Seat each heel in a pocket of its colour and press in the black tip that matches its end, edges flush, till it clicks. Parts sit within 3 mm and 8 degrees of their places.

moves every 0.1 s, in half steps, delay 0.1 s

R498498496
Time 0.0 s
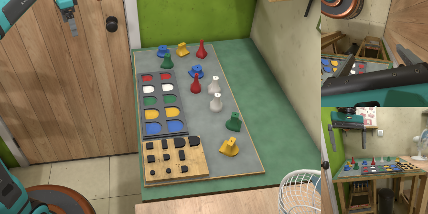C545 R409641504500600500452500588110

R498498496 B501502495
B505507483
B510514467
B515520452
R500498500 B519525439
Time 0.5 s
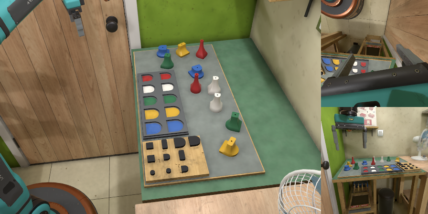C545 R421641504500600500460500592110

B522528431
B523529428
B522528429
B520526434
B517523444
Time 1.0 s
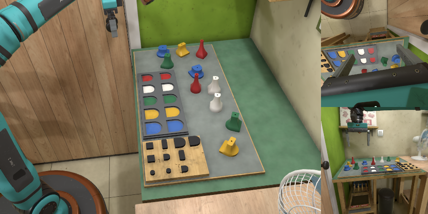C545 R454641501500600500481500598110

B513517458
B508510475
hold
hold
hold
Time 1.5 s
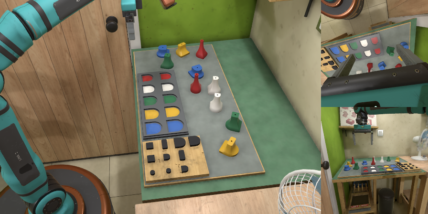C545 R468641496500600500492500600110

hold
R514496509500506500500
R531500520500512500500
R554528537500522500500
R569560548500526500500
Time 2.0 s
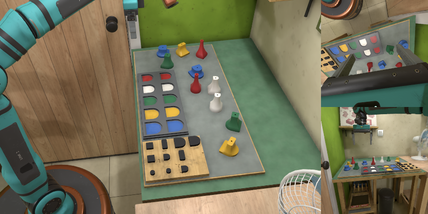C545 R473642500500600500498500600110

R575586552500530500500
R575594552500530500460
R573598550500528498460
R571598548500528498460
R567600548500526498460
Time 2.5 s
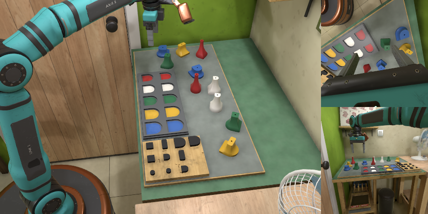C545 R488661511500600500519501598076

R564596544502526498475
R546584533502518498500
R529564518502512498500
R512536507
R504512500500502500500
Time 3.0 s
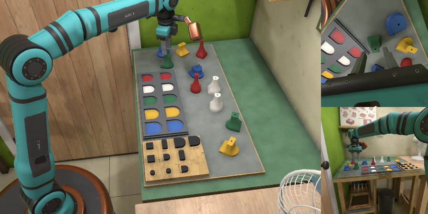C545 R500681519500600500534500594044

hold
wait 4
R496496498
R496494496
hold
hold
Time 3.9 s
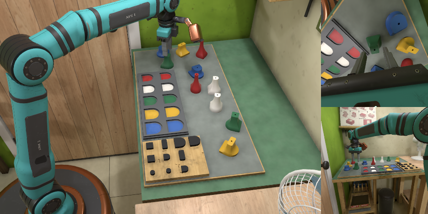C545 R500681519500600500534500594044

hold
R500516500500502500500
R500534500500504500500
R500540500
R498530500
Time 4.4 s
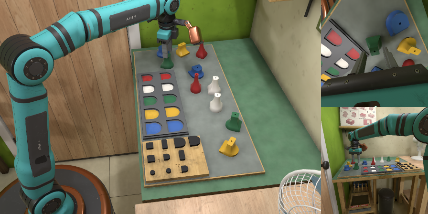C545 R500685519500600500536500593044

hold
R498504498
hold
R498498498500502498460
R498498498500502498460
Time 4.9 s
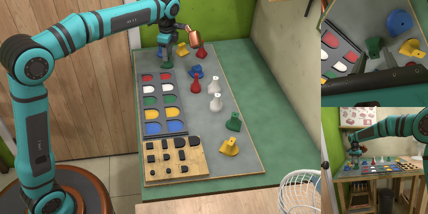C545 R500689519500600500536500593038

R498496498500500500462
hold
R498496498
hold
hold
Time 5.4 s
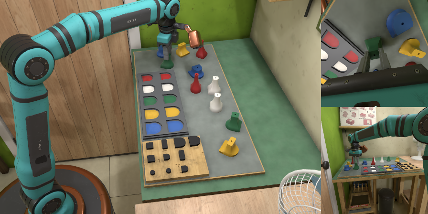C545 R500689519500600500536500593023

R495476486500498500500
R490458469500494500500
R480448437502486498500
R471456408502480498500
R464470388500474500500
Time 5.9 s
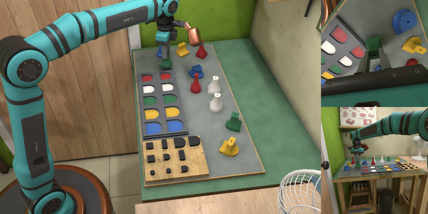C545 R498683512500600500531500595023

R463480382498472500500
R463488382498472500500
R463492380500474500500
R461494380500474500500
R463498380500472500500
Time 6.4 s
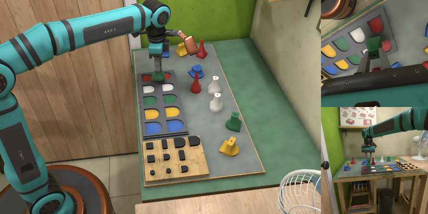C545 R489679483500600501508499600023

R463504384498472500500
R466510392498474500500
R473516416498482500500
R481520443500488500500
R492516471
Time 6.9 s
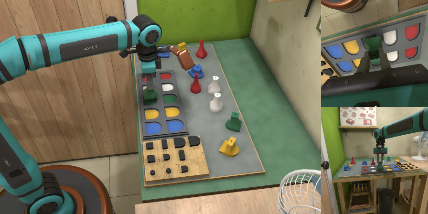C545 R482682462500600500491500600023

hold
hold
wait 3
R498502498
R498508498
R498512498
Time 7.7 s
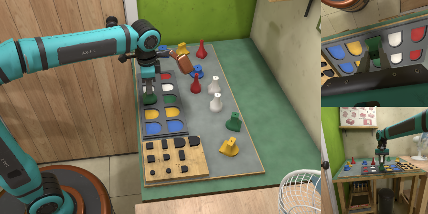C545 R482684461500600500490500599023

R498514498
hold
hold
hold
R498498500
R498492500
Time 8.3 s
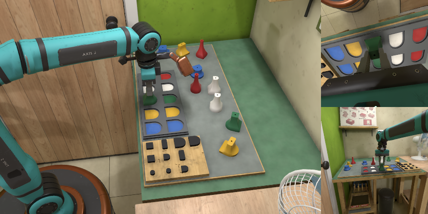C545 R482685460499600500490500599023

R498492500500502498500
R498494500
R498504500
R498510500
hold
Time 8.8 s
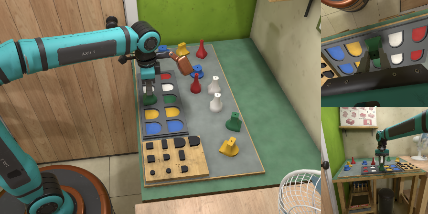C545 R482686461500600500491500600023

hold
hold
R500498498500500500514
hold
hold
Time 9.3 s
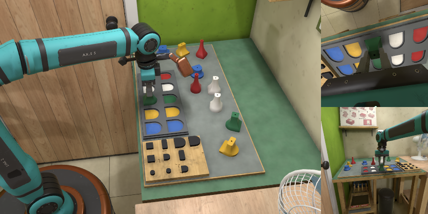C545 R482687461500600500491500600037

hold
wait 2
R498470502500496500500
R500444508500488500520
R502430530500466500500
R507438554500442500500
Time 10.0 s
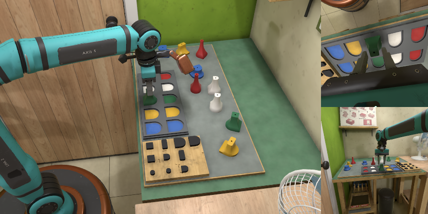C545 R483681462500600500486500599052

R510458575500420500500
R513476583500410500500
R513490585500408500500
R513498585500408500500
R513502585502406500500
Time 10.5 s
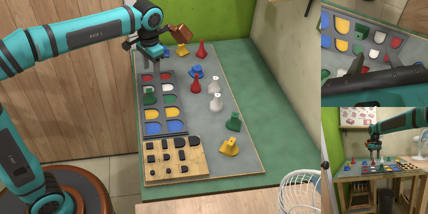C545 R486673479500600499430501571057

R513504585502406500500
R513506585502406500500
R513508585500408500500
R513510585500408502500
R513510585500408502500
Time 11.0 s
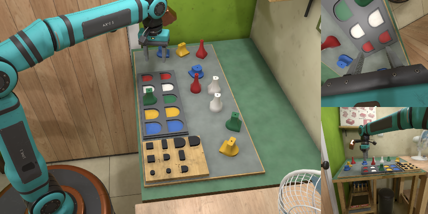C545 R489675498501600499400501505057

R513510585502406502500
R513512583502406500500
R513512583502408500500
R513514583500408500500
R511514585500408500500
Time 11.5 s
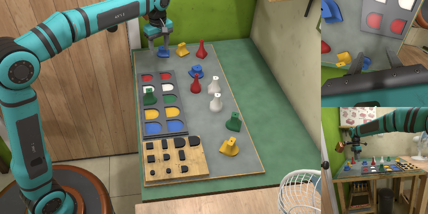C545 R492678516500600500419500442057

R513516585500408500500
R511518583500410500500
R512524577500416502500
R509526561500434500500
R506528540502454500500
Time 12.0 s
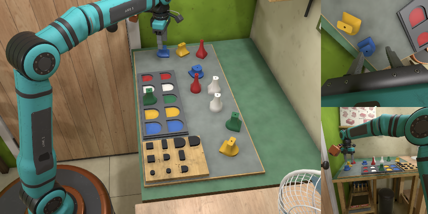C545 R496683537500600499483499401057

R503518518502476500500
hold
R498500500
hold
hold
R500514496500502500500
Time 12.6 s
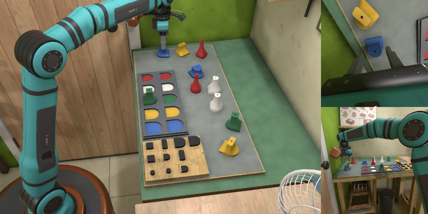C545 R496687541500600500498500400057

R502530496500504500500
R504536496
R502528498
R498514498
hold
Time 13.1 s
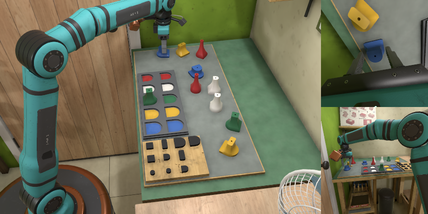C545 R497693541500600500496500400057

R498498498
R498496498500500500460
R500496498500500500460
R498496498500500500460
R498498498500500500462
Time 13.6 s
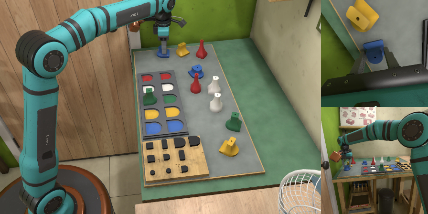C545 R497693541500600500496500400037

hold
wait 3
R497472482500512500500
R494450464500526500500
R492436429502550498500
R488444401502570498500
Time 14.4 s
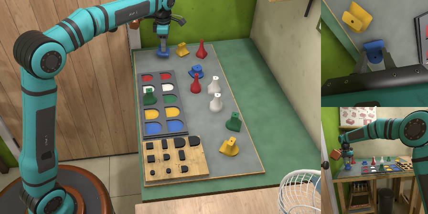C545 R497689537500600500486500401037

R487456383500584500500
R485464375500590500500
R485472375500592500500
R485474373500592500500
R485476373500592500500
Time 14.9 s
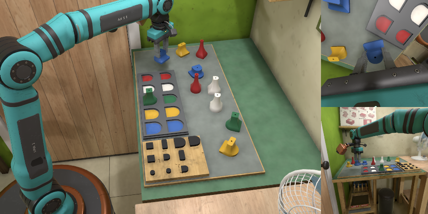C545 R493680508500600501423500437037

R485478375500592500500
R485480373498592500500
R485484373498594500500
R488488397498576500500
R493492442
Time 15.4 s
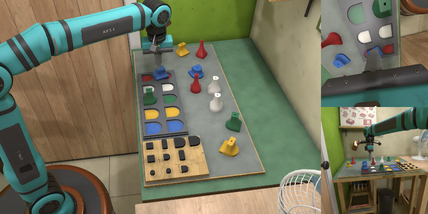C545 R490676480500600501400500503000

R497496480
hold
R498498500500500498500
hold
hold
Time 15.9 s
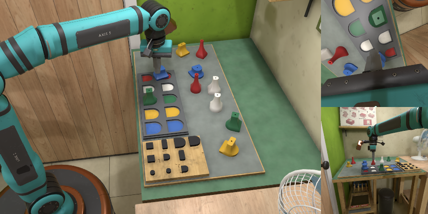C545 R490676478500600500400500509000

hold
R498480504500508500500
R499466510502518500540
R501466526502540500540
R502482538504560500540
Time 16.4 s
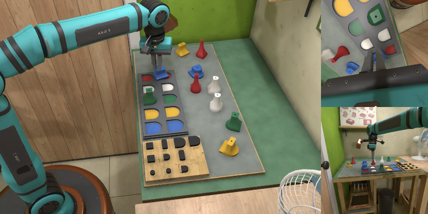C545 R490672480500600501402500520030

R503502550504574500522
R503514552504578500500
R501522552504578500500
R501528550504578500500
R501532548504574500500
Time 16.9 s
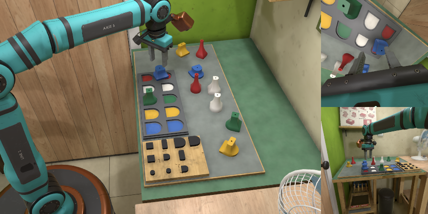C545 R491675492501600503431498572052

R501536544504566502500
R500538532504548502500
R501538520504530500500
R500524506
hold
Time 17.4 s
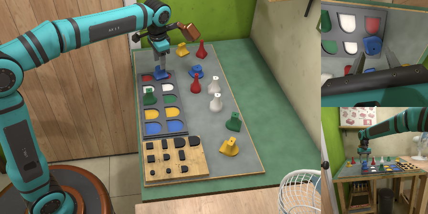C545 R492684499502600505460496592052

R498498498500500500500
hold
hold
R496504498496502500500
R494510496490502499500
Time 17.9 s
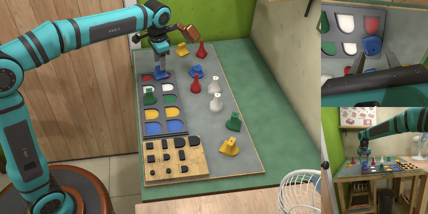C545 R492684499502600505461496592052

R496522496
R498528496
R498528498
R498522498
R498512500
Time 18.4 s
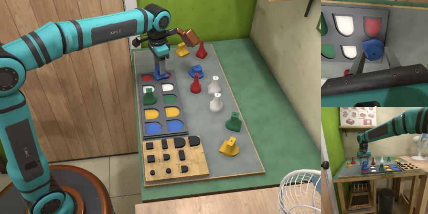C545 R492690499502600501461500592052

hold
R498500498
R498498498500500500460
R498498498500500500460
R498496498500500500460
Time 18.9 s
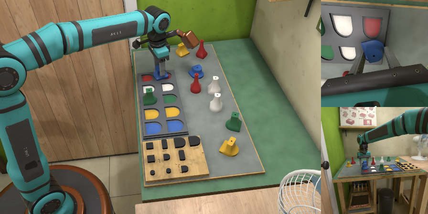C545 R492691499502600501461500592038

R498498498500500500490
R498496498500500500490
R498498498500500500490
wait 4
R499472490500506500500
R497446480500514500500
R495428450500534500500
R492432421502556500500
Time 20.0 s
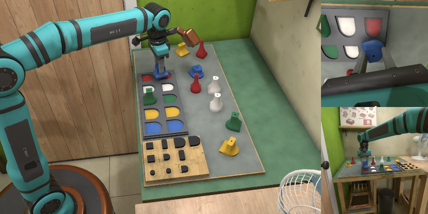C545 R491684496501600500470500595037

R492448395502572500500
R490462385500580502500
R491476381498584502500
R491484379498586502500
R491490379498588500500
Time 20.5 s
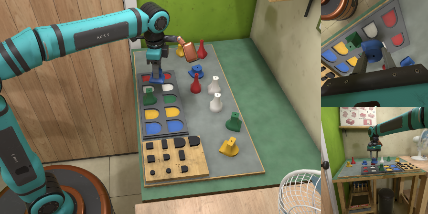C545 R490676471501600501531499595037

R491494377500588500500
R489498377500586500500
R489504377500586502500
R491510379498586502500
R493520383498584502500
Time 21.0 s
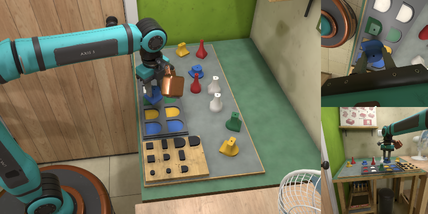C545 R488677444500600502584499554037

R494538393498576502500
R493552409498566500500
R494560438496544500500
R496554468496524500500
R499534488
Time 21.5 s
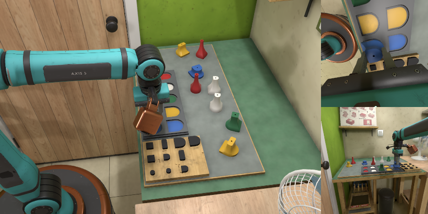C545 R486687426500600500599500512037

R498514498500502500500
hold
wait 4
R498498500
R498500502
hold
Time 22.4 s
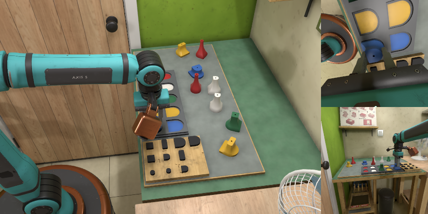C545 R486690426500600500599500511037

hold
hold
R500502500
R502506498
R504512498
R502512500
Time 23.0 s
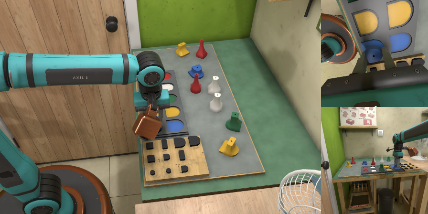C545 R487691426500600500599500511037

R500508500
R500508500
hold
hold
R498500500
R498496500
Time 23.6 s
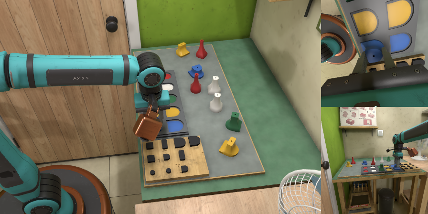C545 R487691426501600500599499511037

hold
hold
R498502498
R498508498
hold
hold
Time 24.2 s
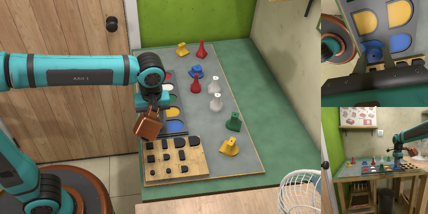C545 R487691426501600501599499511037

R498508500
hold
hold
R498508498500500502520
hold
hold
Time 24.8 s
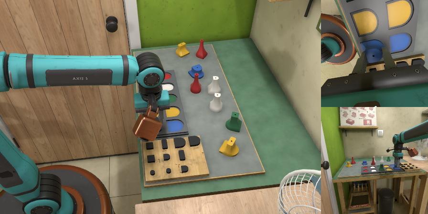C545 R487692426501600500599499511057

hold
R496496500
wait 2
R500472500
R506446496500496500500
R531426488500486500500
